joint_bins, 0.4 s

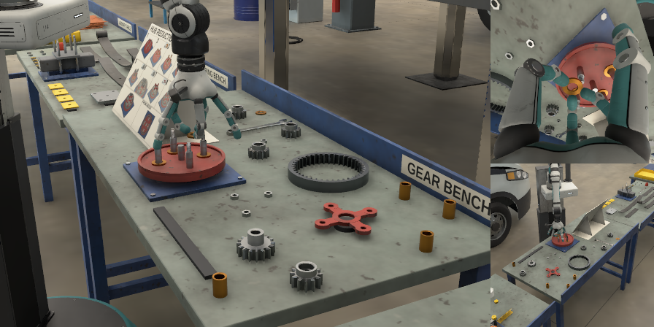R joints 13 42 114 0 24 -132, 517 -108 123, 0 0 -100, -47 88 0, 28, tips 0 -22 133, 90 -29 145, 13 18 133, -13 18 133, -89 -29 145. Torso joints 864. Base. Camera 855 -1417 584, -16 92 -37, 99 16 -2

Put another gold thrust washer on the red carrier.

125 126 139 126 119 121 21 128 128 128 128 128 128 128 128 128 128 128 128 128 128 128 128 128 128 128
